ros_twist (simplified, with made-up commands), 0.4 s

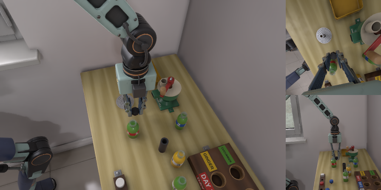R 548 -53 59, -1 -1 -100, 96 -26 -1, 24. Camera 393 -346 571, 32 52 -79, 88 -48 4

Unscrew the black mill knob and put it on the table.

twist: {linear: {x: 0.000, y: 0.000, z: -0.084}, angular: {x: 0.00, y: 0.00, z: 0.00}}
gripper: {position: 0.013}
